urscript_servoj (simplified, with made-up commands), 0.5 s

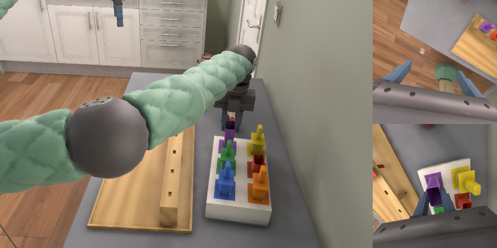R joints 110 20 -111 74 -68 83 -19, 929 -48 136, -1 0 -100, 92 -38 -1, 29. L joints 132 65 -107 108 112 -105 43, 658 420 331, 0 0 -100, 0 -100 0, 110. Torso joints 581. Camera 576 -798 690, 23 80 -56, 97 -25 4
right: servoj([1.9148, 0.3565, -1.9376, 1.2855, -1.1938, 1.4409, -0.3322])
right: rq_move(187)
left: servoj([2.2958, 1.1368, -1.8661, 1.8830, 1.9617, -1.8244, 0.7511])
left: rq_move(0)
set_torso([0.581])

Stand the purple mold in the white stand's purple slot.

right: servoj([1.8840, 0.3568, -1.9653, 1.3034, -1.2106, 1.3893, -0.3216])
right: rq_move(191)
